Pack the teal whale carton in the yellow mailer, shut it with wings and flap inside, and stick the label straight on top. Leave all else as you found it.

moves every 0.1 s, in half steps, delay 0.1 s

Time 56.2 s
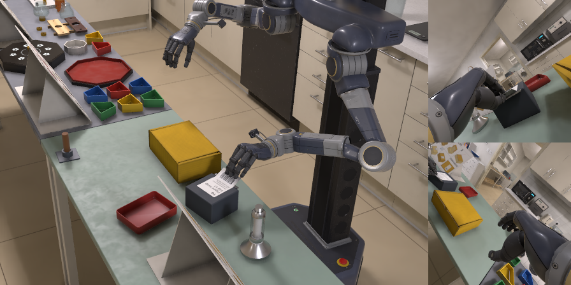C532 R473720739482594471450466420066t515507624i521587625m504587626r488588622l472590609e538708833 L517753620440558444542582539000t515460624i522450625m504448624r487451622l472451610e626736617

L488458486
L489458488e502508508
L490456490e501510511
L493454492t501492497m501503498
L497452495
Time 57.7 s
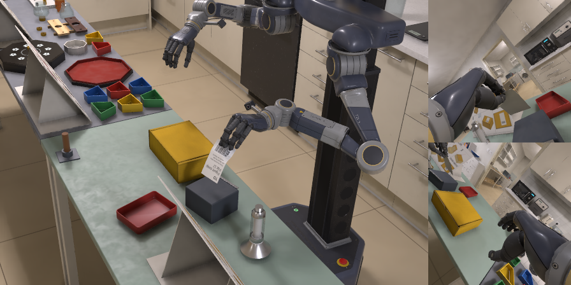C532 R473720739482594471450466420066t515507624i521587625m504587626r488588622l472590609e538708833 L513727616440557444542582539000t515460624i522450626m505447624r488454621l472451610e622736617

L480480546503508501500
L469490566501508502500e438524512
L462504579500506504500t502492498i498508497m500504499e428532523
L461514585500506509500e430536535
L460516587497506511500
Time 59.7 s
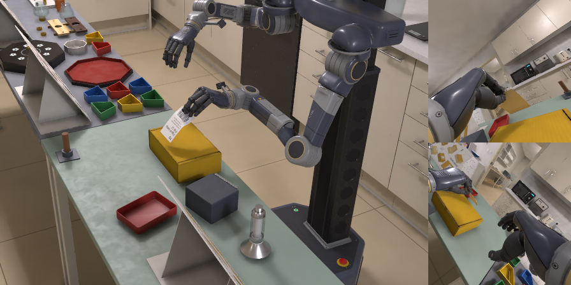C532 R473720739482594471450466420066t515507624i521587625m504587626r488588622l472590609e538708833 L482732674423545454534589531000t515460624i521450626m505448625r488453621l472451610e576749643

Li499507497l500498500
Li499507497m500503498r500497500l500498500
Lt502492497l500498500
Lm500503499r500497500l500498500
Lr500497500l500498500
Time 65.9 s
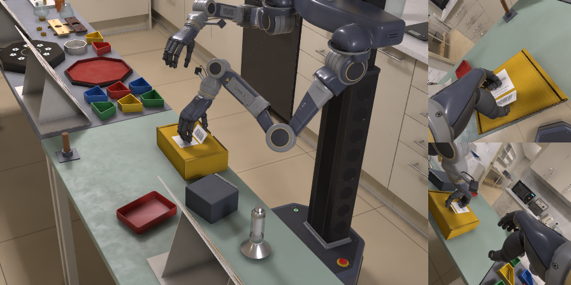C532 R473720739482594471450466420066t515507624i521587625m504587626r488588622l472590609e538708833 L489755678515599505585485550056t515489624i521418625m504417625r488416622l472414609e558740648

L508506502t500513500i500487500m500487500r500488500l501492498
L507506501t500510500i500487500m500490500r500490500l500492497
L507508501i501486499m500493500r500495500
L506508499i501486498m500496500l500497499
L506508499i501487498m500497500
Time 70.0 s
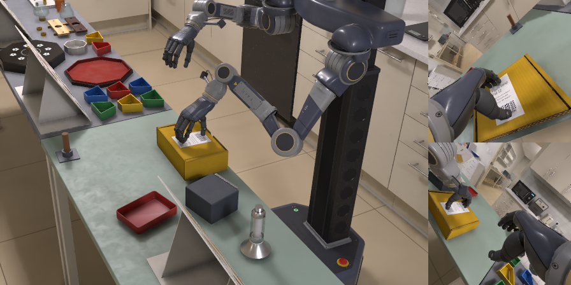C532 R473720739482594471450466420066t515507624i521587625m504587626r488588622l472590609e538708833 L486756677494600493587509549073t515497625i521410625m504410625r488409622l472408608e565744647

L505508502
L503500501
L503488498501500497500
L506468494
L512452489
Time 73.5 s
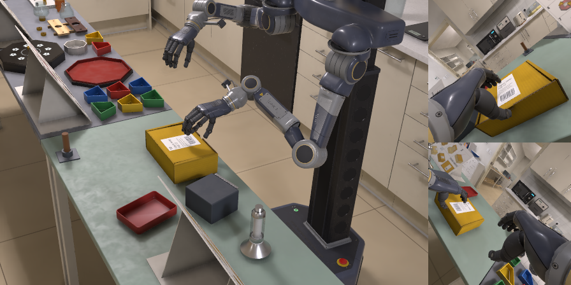C532 R473720739482594471450466420066t515507624i521587625m504587626r488588622l472590609e538708833 L491750676459589479579546540072t515497625i521410625m504410625r488409622l472408608e580751644

L510422453509500483500e446464471
L508424440510500478500e443456468
L508430440512500477500e445452469
L507440448510500478500e453454474
L506464469e473470485
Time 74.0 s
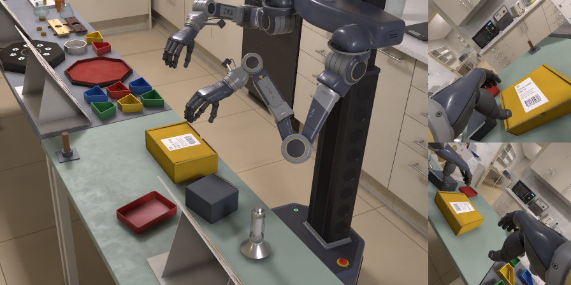C532 R473720739482594471450466420066t515507624i521587625m504587626r488588622l472590609e538708833 L493730662475596488585528544072t515497625i521410625m504410625r488409622l472408608e566740636

L502488492501500497500
hold
L503500501
hold
hold
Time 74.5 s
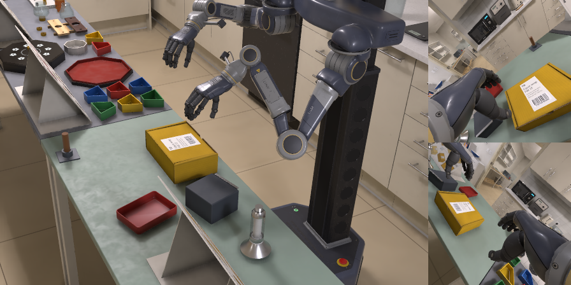C532 R473720739482594471450466420066t515507624i521587625m504587626r488588622l472590609e538708833 L494727660478597489587524544072t515497625i521410625m504410625r488409622l472408608e565738635

hold
hold
hold
hold
hold
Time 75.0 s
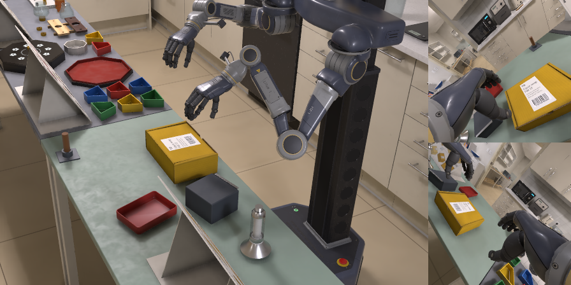C532 R473720739482594471450466420066t515507624i521587625m504587626r488588622l472590609e538708833 L494727660478597489586525544072t515497625i521410625m504410625r488409622l472408608e565738635

hold
hold
hold
hold
hold
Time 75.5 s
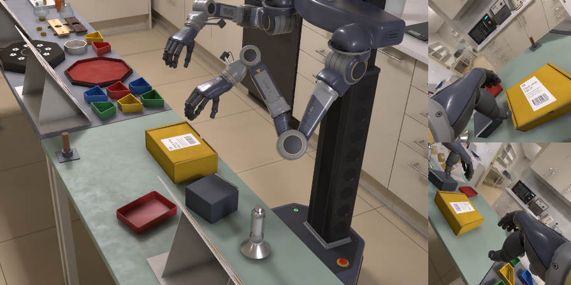C532 R473720739482594471450466420066t515507624i521587625m504587626r488588622l472590609e538708833 L494727660478597489586525544072t515497625i521410625m504410625r488409622l472408608e565738635

done
